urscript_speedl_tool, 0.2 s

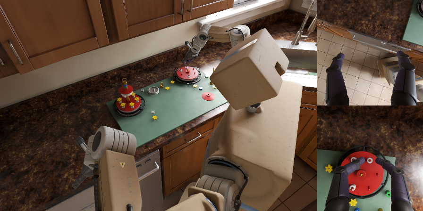R 162 814 1243, -26 89 39, 83 0 56, 26, tips 0 -21 146, 0 21 147. L -241 622 340, -37 88 30, 63 0 77, 126, tips 0 75 146, 0 -74 147. Base. Camera 917, -3 70 71, 100 4 0

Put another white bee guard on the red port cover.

speedl(in_tool([-0.002, 0.016, 0.005, 0.01, 0.00, 0.01]), a=5) # right
rq_move(203) # right
set_thumb([0.000, 0.000, 0.000]) # right
set_index([0.000, 0.000, 0.000]) # right
speedl(in_tool([-0.001, 0.019, -0.009, 0.01, 0.00, 0.01]), a=5) # left
rq_move(0) # left
set_thumb([0.000, 0.000, 0.000]) # left
set_index([0.000, 0.000, 0.000]) # left
set_base([0.029, 0.057, 0.00])
